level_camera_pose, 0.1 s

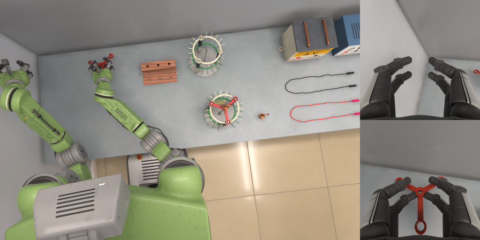R -425 1244 422, -27 58 77, 95 0 33, 36, tips 18 -26 147, 18 26 147, -18 16 144, -18 -15 144. L -675 957 308, -50 61 62, 87 38 32, 34, tips 18 25 147, 18 -25 147, -18 -26 146, -18 27 146. Base. Camera 1345, -2 99 11, 100 2 0
R394811355473558577595500533036t500500500i500500500m500500500r500500500 L331739327450561562587538532034t500500500i500500500m500500500r500500500 B500500500

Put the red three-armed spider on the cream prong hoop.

R406804357482558580598500522036i500501500m500483493r500517493
